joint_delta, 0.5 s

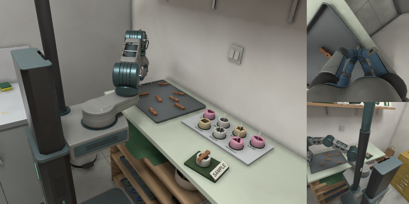R joints -14 -37 60 50 0 70 47, 553 450 75, 0 0 -100, 100 7 0, 0, tips 0 -8 158, 9 0 157, 0 9 159, -8 0 158. Torso joints 590. Base. Camera -273 -868 713, 51 72 -47, 82 -57 3

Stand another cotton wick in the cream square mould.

R614405373605501522480500t500511494i486500492m500481489r517500491 B500500500
